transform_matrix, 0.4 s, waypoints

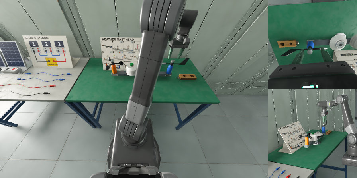R 510 -295 239, 0 0 -100, -2 100 0, 60. Base. Head 0 50. Camera -91 -1 588, 64 0 -77, 0 -100 0
matrix: -1.000 -0.017 0.002 0.510 -0.017 1.000 0.001 -0.295 -0.002 0.001 -1.000 0.239; gripper: 0.060
base: 0.000 0.000 0.000
head: 0.000 0.871

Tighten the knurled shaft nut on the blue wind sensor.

matrix: -0.905 -0.425 0.001 0.455 -0.425 0.905 0.000 -0.265 -0.001 0.000 -1.000 0.274
base: 0.000 0.000 -0.001
